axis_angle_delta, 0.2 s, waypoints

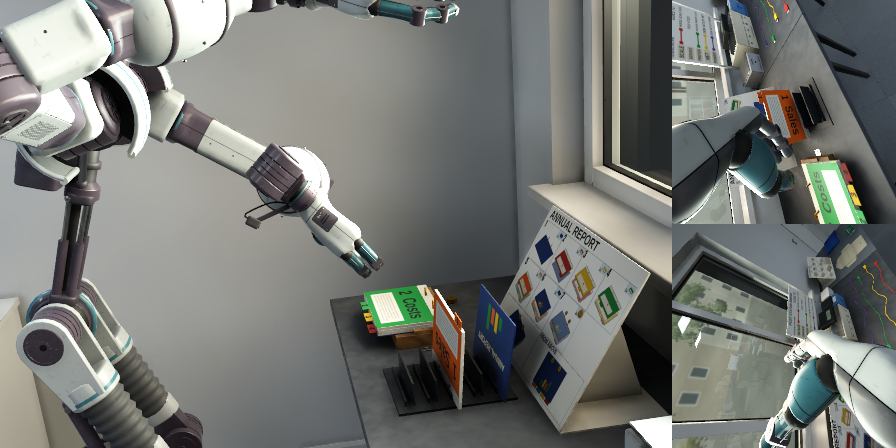R 626 -441 737, 95 30 -1, 27 -87 -41, 119, tips 21 -14 152, 30 130 154, 6 130 155. L 520 -162 222, 45 55 -70, -53 80 29, 22, tips 21 -37 153, 33 -79 155, 9 -79 154. Base. Camera 396 -1630 740, 5 96 -28, 99 -9 -10

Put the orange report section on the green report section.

right position: 0.0 0.0 0.0; rotation: -0.98 -0.03 0.21 0.3; thumb: 0.0 0.0 0.0
left position: 2.6 -4.0 1.6; rotation: -0.66 0.00 0.75 15.3; gripper: 2.1; thumb: 0.0 0.0 0.0; index: 0.1 0.0 0.0; middle: 0.0 0.1 0.0
base: 0.0 0.0 0.0
